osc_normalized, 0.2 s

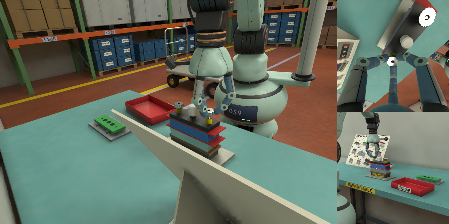R 474 34 147, 0 -1 -100, -99 16 0, 21, tips 0 -19 146, 17 7 146, -15 11 145. Base. Camera 898 211 357, -74 -52 -42, -55 83 -7

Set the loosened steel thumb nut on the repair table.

[-0.001, -0.001, 0.011, 0.001, 0.000, 0.005, 0.91, 0.000, 0.000, 0.000, 0.000, 0.000, 0.000, 0.000, 0.000, 0.000, 0.000, 0.000, 0.000]
